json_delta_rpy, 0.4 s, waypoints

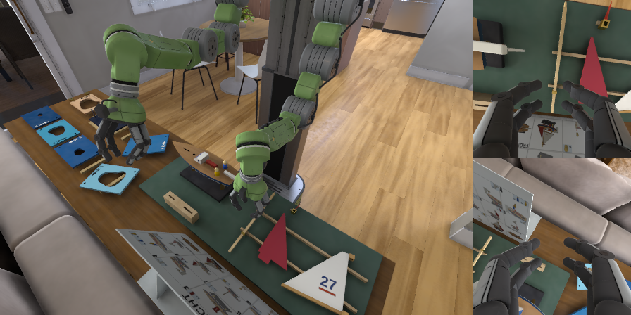R 735 -35 1062, 45 11 -89, 48 -87 13, 37, tips 18 -26 147, 18 27 147, -18 26 146, -18 -26 146. L 545 229 849, -1 -1 -100, -10 100 -1, 31, tips 18 24 147, 18 -24 146, -18 -24 147, -18 24 147. Base. Camera 878 447 1452, -56 -45 -70, -62 79 -1

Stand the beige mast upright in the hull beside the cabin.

{"right": {"position": {"x": 0.1, "y": -0.2, "z": -0.1}, "index": {"index_x": 0.0, "index_y": 0.4, "index_z": -0.1}, "middle": {"middle_x": 0.0, "middle_y": -0.2, "middle_z": 0.6}, "ring": {"ring_x": 0.0, "ring_y": -0.1, "ring_z": -0.1}}, "left": {"position": {"x": -7.6, "y": 11.5, "z": -63.4}, "rotation": {"roll": 0.7, "pitch": -0.6, "yaw": -4.1}, "thumb": {"thumb_x": 0.0, "thumb_y": 0.2, "thumb_z": 0.1}, "index": {"index_x": 0.0, "index_y": 0.0, "index_z": 0.5}, "middle": {"middle_x": 0.0, "middle_y": -0.1, "middle_z": 0.5}, "ring": {"ring_x": 0.0, "ring_y": -0.1, "ring_z": 0.1}}}
